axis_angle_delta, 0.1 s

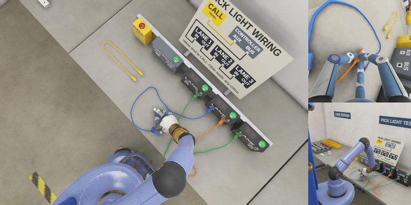R 496 182 24, 5 74 -67, 89 27 36, 8, tips 0 -14 146, 5 3 141, -12 10 146. Base. Camera 390 88 1143, 11 13 -98, 72 -69 -1

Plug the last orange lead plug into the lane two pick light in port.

position: 0.2 0.1 1.4; rotation: 0.00 0.00 -1.00 4.6; gripper: 0.0; thumb: 0.0 1.0 -0.5; index: -0.2 0.0 -0.1; middle: 1.1 -1.3 -0.8
base: 0.0 0.0 0.0
